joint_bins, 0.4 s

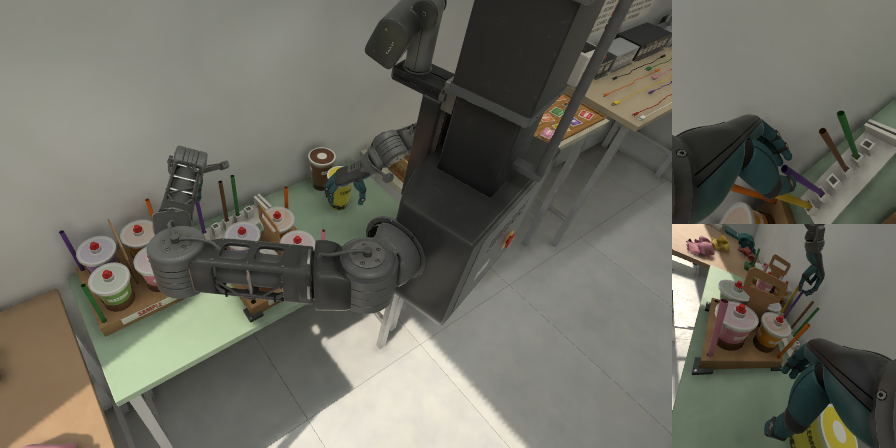R joints 51 66 -77 138 39 -56 41, 379 -133 172, 0 0 -100, 79 61 0, 70, tips 15 4 124, 21 89 126, 4 89 125, -13 90 121. L joints 85 40 -97 83 69 -46 31, 672 176 213, 0 0 -100, -94 35 0, 22, tips 15 -29 124, 24 -66 125, 6 -66 125, -10 -40 66. Torso joints 450. Base. Camera -206 661 1151, 41 -53 -74, -75 -66 6

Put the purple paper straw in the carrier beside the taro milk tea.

128 128 128 128 128 128 128 186 128 128 128 128 128 128 128 128 128 128 128 128 125 127 128 127 126 130 129 27 128 126 128 128 133 128 128 132 128 128 128 128 128 128 128 128
